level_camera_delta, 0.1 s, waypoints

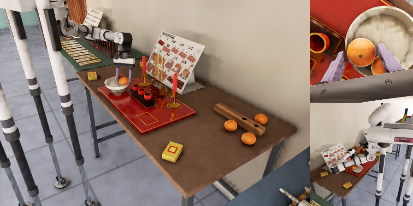R -172 546 1208, -6 97 -25, -98 0 21, 63. Base. Camera 631, 0 50 87, 100 -1 0

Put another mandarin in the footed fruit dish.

R501488503 B500500500
